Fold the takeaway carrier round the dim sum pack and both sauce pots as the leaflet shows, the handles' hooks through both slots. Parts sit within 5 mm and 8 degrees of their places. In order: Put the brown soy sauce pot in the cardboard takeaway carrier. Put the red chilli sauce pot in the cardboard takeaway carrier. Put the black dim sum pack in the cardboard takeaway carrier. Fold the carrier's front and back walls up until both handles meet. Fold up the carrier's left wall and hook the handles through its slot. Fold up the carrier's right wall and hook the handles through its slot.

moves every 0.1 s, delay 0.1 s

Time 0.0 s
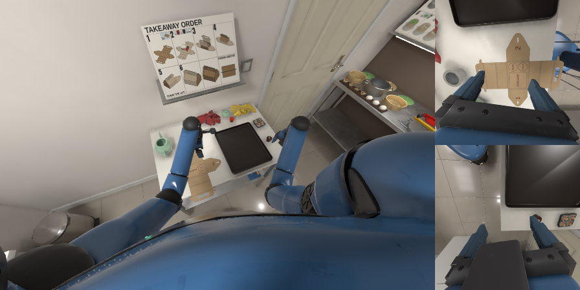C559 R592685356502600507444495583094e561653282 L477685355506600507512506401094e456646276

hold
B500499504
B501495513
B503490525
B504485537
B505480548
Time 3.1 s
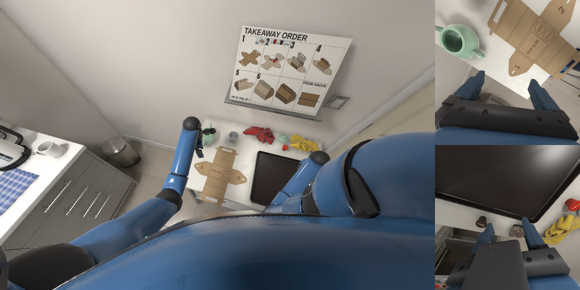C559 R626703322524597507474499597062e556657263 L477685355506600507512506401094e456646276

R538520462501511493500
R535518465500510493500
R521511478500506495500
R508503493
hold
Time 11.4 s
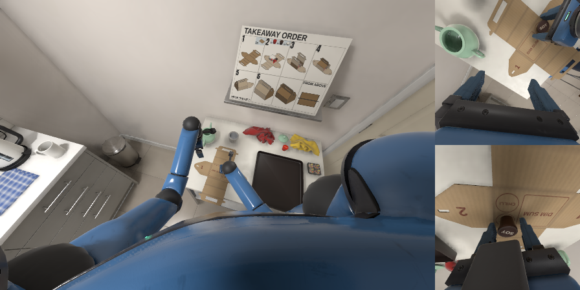C559 R517727340501594534400500502052e555656252 L477685355506600507512506401094e456646276

hold
R500496499
R500481498
R504466498500501500510
R521467505500506500500
R539476515499512500500
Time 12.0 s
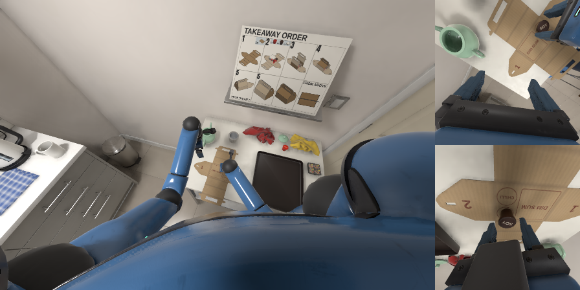C559 R518719340501594534400500503052e556656250 L477685355506600507512506401094e456646276

R551488522499515500500
R557496525500515500500
R559499525500515500500
R559500525500516499500
R559500526500516499500
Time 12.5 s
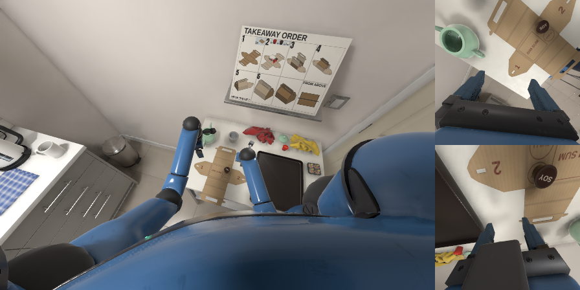C559 R545713351508594532404499528062e552657253 L477685355506600507512506401094e456646276

R559499525501515499500
R559499525501515499500
R559499525500515499500
R559499525500516499500
R559499525500516499500
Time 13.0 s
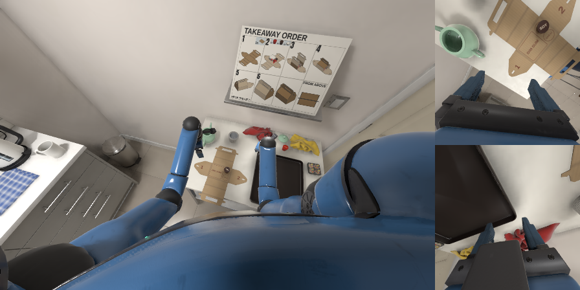C559 R577712365518594529416499555062e553656269 L477685355506600507512506401094e456646276

R559499525500515499500
R559499525500515499500
R558499525500515499500
R554498523500514499500
R533498514500509499500
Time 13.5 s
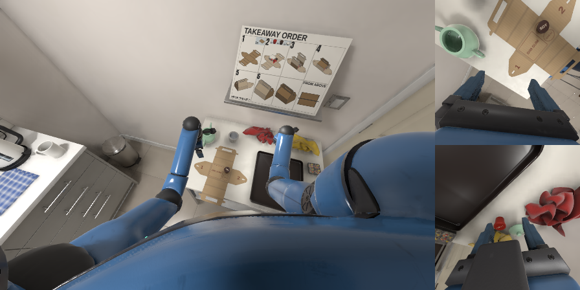C559 R609712379526594522436500577062e565649292 L477685355506600507512506401094e456646276

R512499505
hold
hold
hold
hold
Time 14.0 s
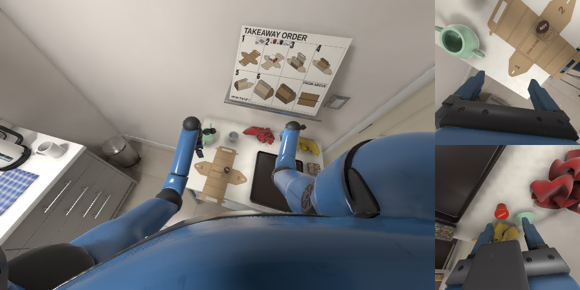C559 R618712382528594520442500581062e569645299 L477685355506600507512506401094e456646276

hold
hold
hold
hold
hold
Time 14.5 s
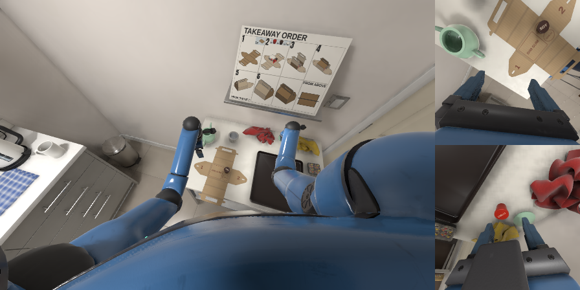C559 R618712382528594520442500581062e569645298 L477685355506600507512506401094e456646276

R506514497
R511528494
R510527496
R506520500
R504517502
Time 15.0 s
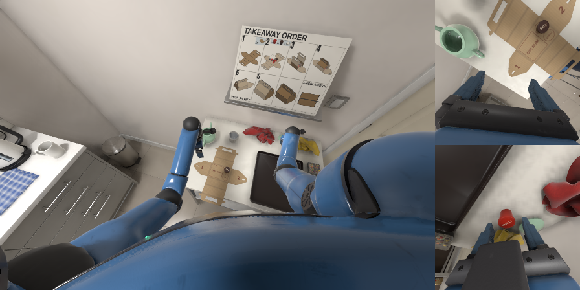C559 R621722381528594520442500581062e571644300 L477685355506600507512506401094e456646276

R502516501500500500472
R501509501
R500503500
hold
hold
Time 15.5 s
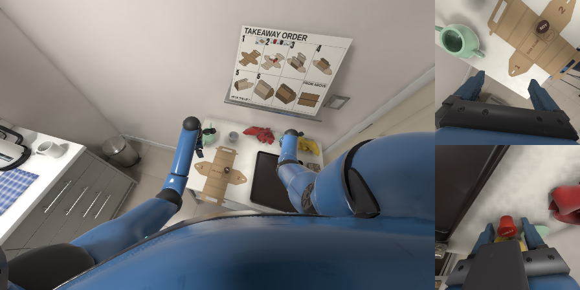C559 R623728382528594520442500581054e574641304 L477685355506600507512506401094e456646276

hold
R500500500
hold
R500500500501500500495
hold
R500500500500500500500
hold
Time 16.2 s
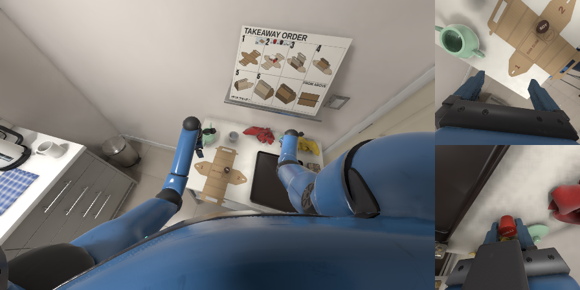C559 R623728382528594520442500581038e574642304 L477685355506600507512506401094e456646276

R499497499
R496480498500499500500
R492462496
R481461490500496500500
R464473482500490500500
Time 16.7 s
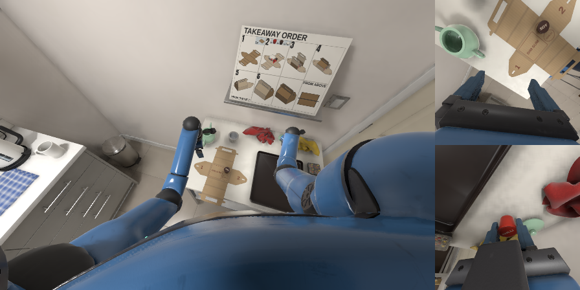C559 R621719381528594520441500581038e570645298 L477685355506600507512506401094e456646275

R452486477500486500500
R447495475499486500500
R445500474499486500500
R445501474500485501500
R445501474500485501500
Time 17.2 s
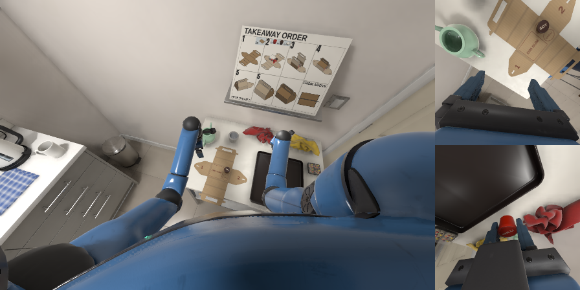C559 R596711369523594526424501565038e558654278 L477685355506600507512506401094e456646276

R445500474500486500500
R445500474500486500500
R445500474500485501500
R445501474500485501500
R445501474500485501500
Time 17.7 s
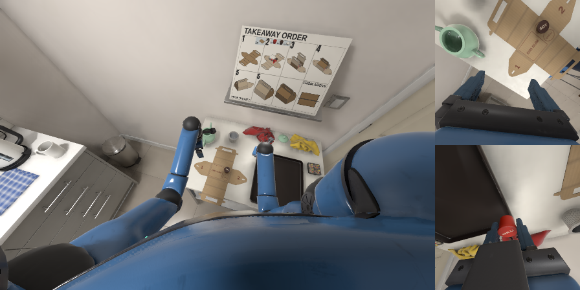C559 R565711355515594532409500542038e551657256 L477685355506600507512506401094e456646276

R445501474499485501500
R445500473499485501500
R444500473500485501500
R444500474500485501500
R447506475500485501500
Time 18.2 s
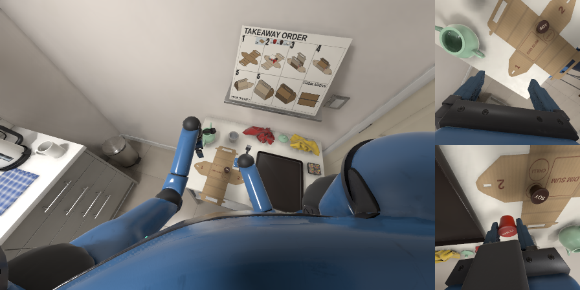C559 R535711340506594534401501515038e556655244 L477685355506600507512506401094e456646276

R451516477499485501500
R464517483499489501500
R483509491500495501500
R495502497500498501500
hold
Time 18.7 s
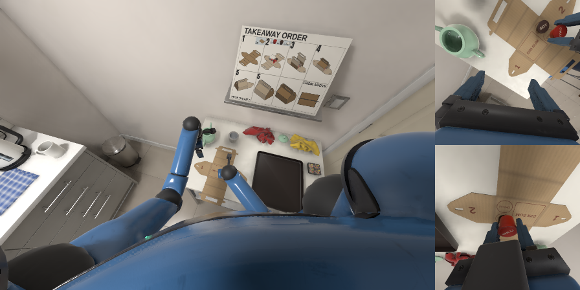C559 R514717330498594535400500493038e561655245 L477685355506600507512506401094e456646276

hold
hold
hold
hold
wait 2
R501510500
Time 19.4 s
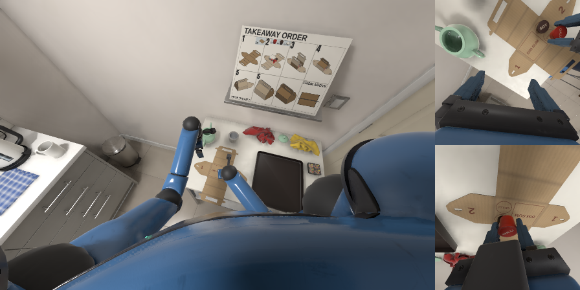C559 R513717330497594534400500493038e561655245 L477685355506600507512506401094e456646276

R502520500
R502520500
R502515500
R501511500
R500508499500500500515
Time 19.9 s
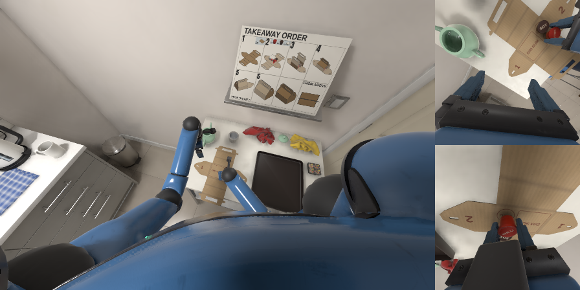C559 R514725330497594534400500493038e560655245 L477685355506600507512506401094e456646276

R500504499500500500514
hold
hold
hold
hold
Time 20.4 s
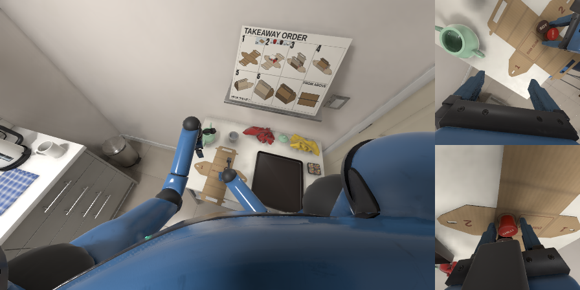C559 R514727330497594534400500493052e560655245 L477685355506600507512506401094e456646276

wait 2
R500497500
R500482498
R503467496500501500540
R519467499498508500540
R537475503497516501540
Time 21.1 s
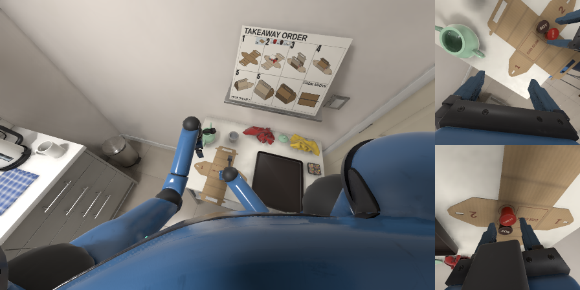C559 R516718329498594534400499495052e562655244 L477685355506600507512506401094e456646276

R551486505497521501540
R558495506497522501540
R560499507497522501527
R561500507497522500500
R560500507497522500500
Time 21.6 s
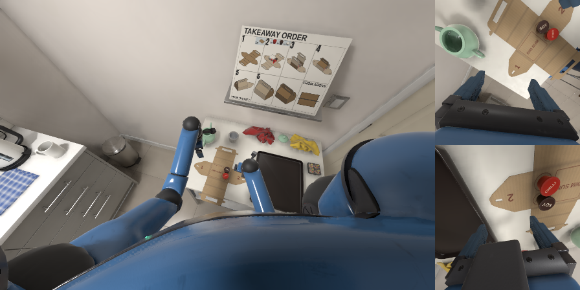C559 R545712332507596527406497534094e556654238 L477685355506600507512506401094e456646276

R560500507497523500500
R561500507497522500500
R561500507497522500500
R560500507497522499500
R560499507498522498500
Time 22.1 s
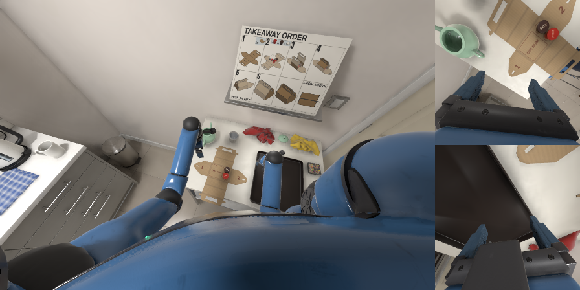C559 R578713336514598517428499569094e549656247 L477685355506600507512506401094e456646276

R561499507499522498500
R561499507500523497500
R561499506501523495500
R561499506501522495500
R561499507501522496500
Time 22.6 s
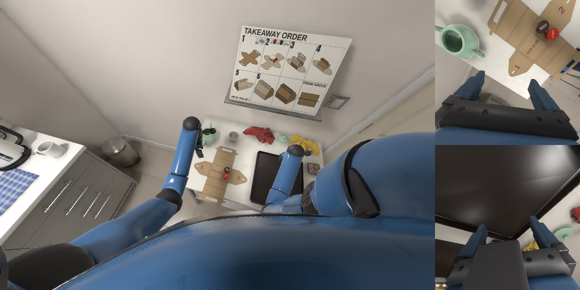C559 R611712340524597509463501593094e555656265 L477685355506600507512506401094e456646276

R561499507501522496500
R561499507500522496500
R561499506500522496500
R560499506501521496500
R555498506501520496500
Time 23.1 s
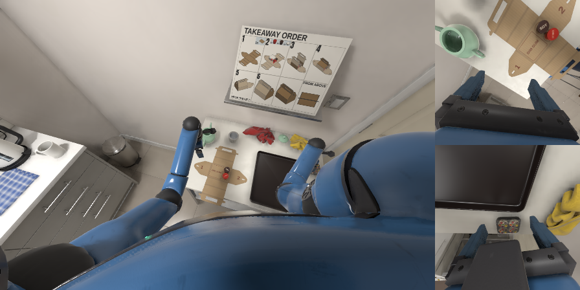C559 R644712344531595498504501600094e572651283 L477685355506600507512506401094e456646276

R534498504501513497500
R512498501
R502499499
hold
hold
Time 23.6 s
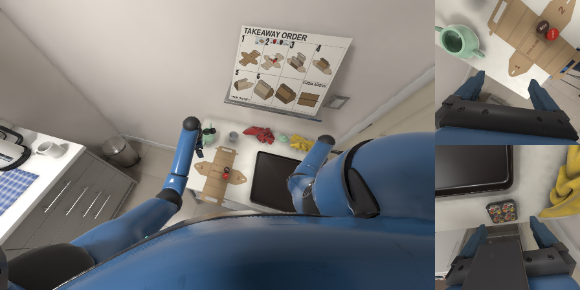C559 R656712345533594494519500598094e582645291 L477685355506600507512506401094e456646276

hold
hold
hold
hold
R500500500
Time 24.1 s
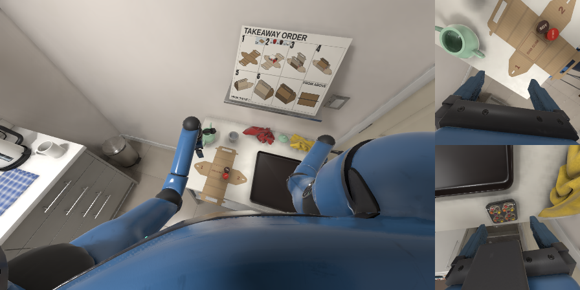C559 R656712345534594494519500598094e582645291 L477685355506600507512506401094e456646276

hold
R500499500
hold
hold
R505514494
R509527488500499500500
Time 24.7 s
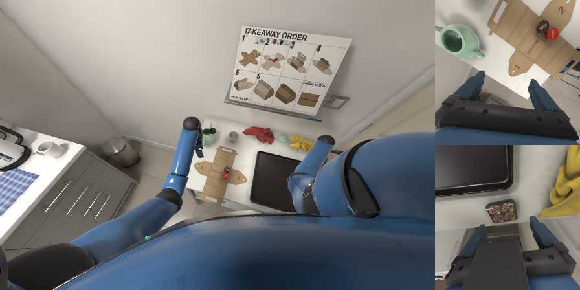C559 R657712345534594494519500598094e582645291 L477685355506600507512506401094e456646276

R508526490
R505520496
R504518498
R503516499500500500477
R501510500
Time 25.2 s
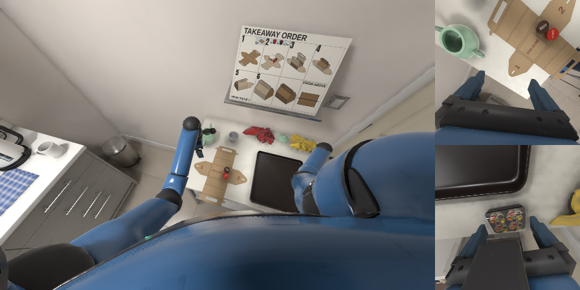C559 R660725342534594494518500598094e586642293 L477685355506600507512506401094e456646276

R500503500
R500500500
hold
hold
hold
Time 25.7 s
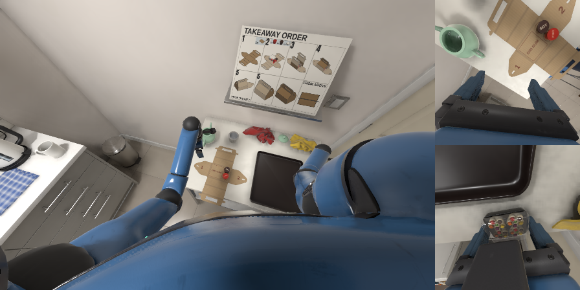C559 R661728342534594494518500598084e588641294 L477685355506600507512506401094e456646276

hold
hold
hold
R499499499
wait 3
R496479501
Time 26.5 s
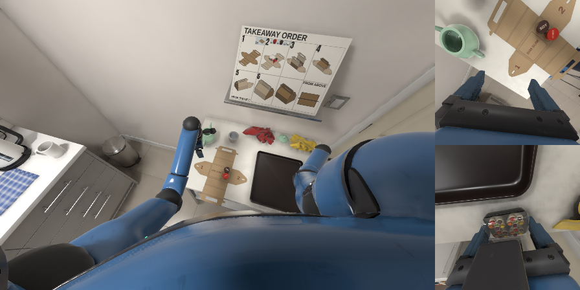C559 R660728341534594494518500598084e588641294 L477685355506600507512506401094e456646276

R491458501
R478460500500508500500
R463474502499519500500
R452487505499527500500
R445495506500532500500
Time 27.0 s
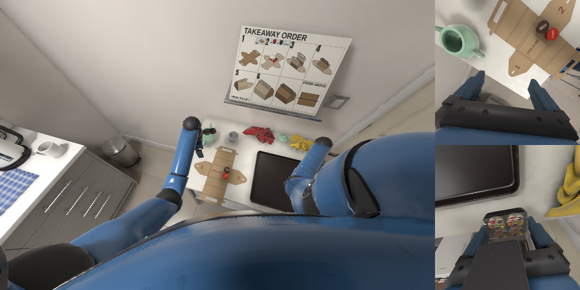C559 R651713342533594490531500595084e579647290 L477685355506600507512506401094e456646276

R443499506500533500500
R442501506499533501500
R442500506499533501500
R441499506500534501500
R441499506500534501500
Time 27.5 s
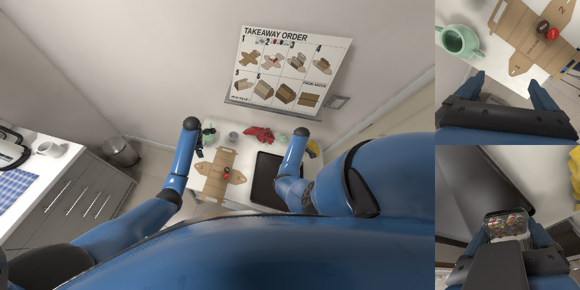C559 R620712346521594472580500559084e569648292 L477685355506600507512506401094e456646276

R442500506500533501500
R442500506500533500500
R441500505500534500500
R442500503500534501500
R443500499500533501500
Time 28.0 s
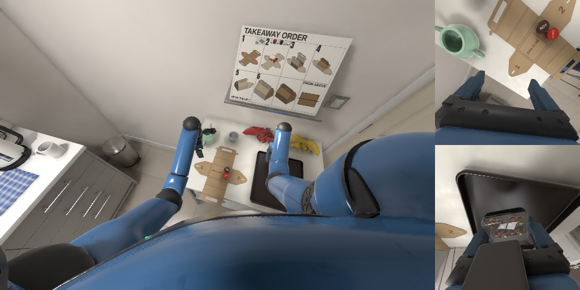C559 R587711349501594466600499499084e562649293 L477685355506600507512506401094e456646276

R443499495500533501500
R443499493500533501500
R443500491500534501500
R442500491500534501500
R443500491500533501500
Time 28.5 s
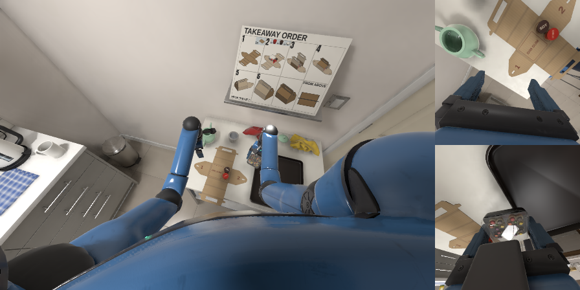C559 R556712347480594473580499440084e555653284 L477685355506600507512506401094e456646276

R443500491500533501500
R443500491500534501500
R443499491500534501500
R443499492500533501500
R443500492500533501500
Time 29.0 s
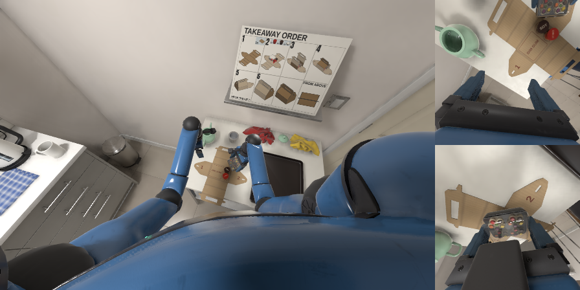C559 R525712342468594490529499404084e550656268 L477685355506600507512506401094e456646276

R446506492501533501500
R452515494501533501500
R467515496500525502500
R486507498500511501500
hold
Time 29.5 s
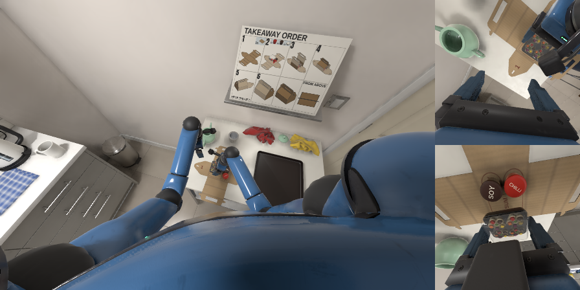C559 R499716339467594509472500404084e551657260 L477685355506600507512506401094e456646276

R500500500
hold
hold
hold
hold
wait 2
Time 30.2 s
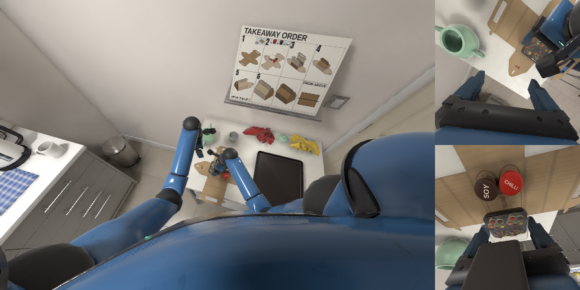C559 R498717339468594510470500405084e550657260 L477685355506600507512506401094e456646276

R500499499
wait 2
R500502500 L497501500500499500500
R501511499 L482508503498496501500
R502519499500499500500 L466516505495492501500
R502519500 L459519506494490501500
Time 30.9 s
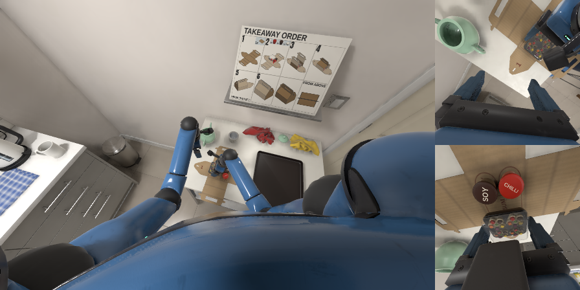C559 R498720338468594510470500405084e550657260 L472688356505600505517504401094e455646276

R501515501500499500500 L459519507495490502500
R501511500 L459519507495490502500
R501508499500500500514 L462517506495490502500
R500504499 L477509503
hold
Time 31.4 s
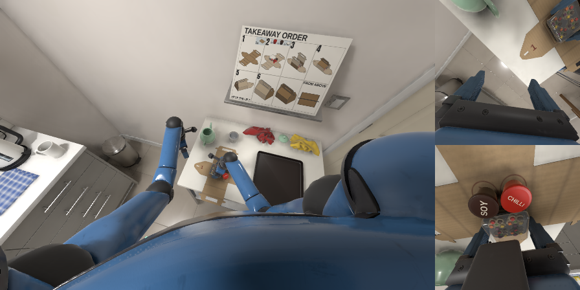C559 R499727338467594509471500404085e550657261 L450698360502600495535495406094e448643282

L500499499500500500500
hold
hold
R500497500
R502482499
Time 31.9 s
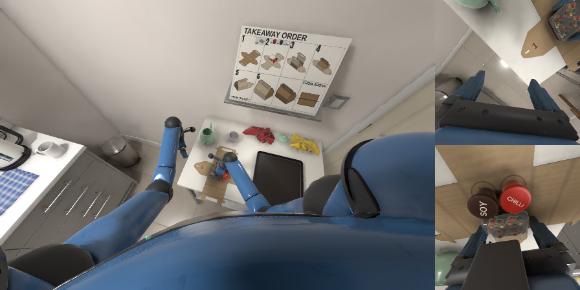C559 R498727338467594510471500404094e550657261 L450698360502600495535495406094e447642283

R504467498501498500500 L500500500
R502469496504488498500
R499479493507477496500
R497488490508472495500
R496493489508470495500
